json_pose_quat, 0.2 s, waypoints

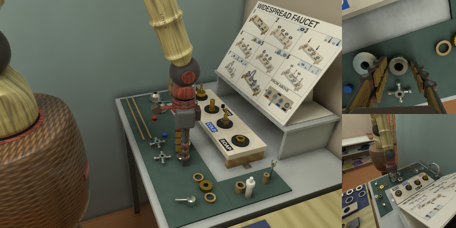R 497 44 28, 0 0 -100, -2 -100 0, 49. Camera 398 -597 599, 8 83 -55, 100 -10 -1
{"arm": {"position": [0.497, 0.044, 0.028], "rotation": [0.002, 1.000, -0.012, 0.002], "gripper": 0.049}}

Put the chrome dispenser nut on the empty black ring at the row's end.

{"arm": {"position": [0.497, 0.044, 0.025], "rotation": [0.002, 1.000, -0.012, 0.003], "gripper": 0.035}}
